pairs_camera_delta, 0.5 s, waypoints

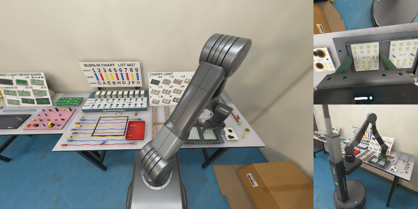R 367 197 735, 1 71 70, -100 1 0, 86. Base. Head 0 45. Camera 709, 0 -71 -71

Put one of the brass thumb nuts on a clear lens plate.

position x=-5 y=-48 z=-12 grip=-11 | base forward=+0 left=+0 turn_left=+0.0
